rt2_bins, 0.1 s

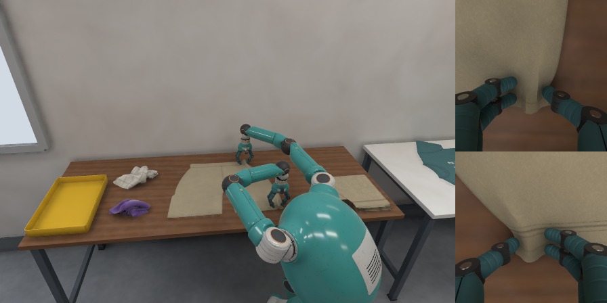R 680 -402 818, 1 0 -100, 72 70 1, 31, tips 0 -24 146, 12 24 146, -12 24 147. L 298 -179 818, 1 0 -100, -71 -70 -1, 31, tips 0 23 146, 12 -26 146, -12 -26 146. Base. Camera -237 933 1877, 53 -67 -52, -78 -62 0

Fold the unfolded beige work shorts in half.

0 129 129 128 128 128 128 210 128 129 128 128 127 128 128 126 128 128 129 128 128 128 128 208 128 127 128 128 129 128 128 129 128 128 128 128
